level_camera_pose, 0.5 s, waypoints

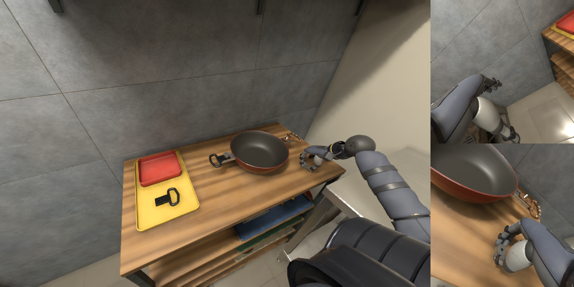R 408 512 470, 0 100 0, -38 0 92, 17, tips 15 30 124, 24 60 125, 6 64 125, -10 43 56, -22 42 51. L -535 272 -20, 0 100 0, 45 0 -89, 96, tips 15 12 123, 21 -106 124, 4 -106 125, -13 -107 122, -28 -104 102. Base. Head -27 39. Camera 528, 0 63 78, 100 0 0
R602628367500600500462500592017t500500500i500500500m500500500r500500500l500500500 L366568245500600500545500411096t500500500i500500500m500500500r500500500l500500500 B500500500 E500500

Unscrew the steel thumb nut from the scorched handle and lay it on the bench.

R602628367500600500462500592031t500494500i500509500m500506500r500499504l501497503
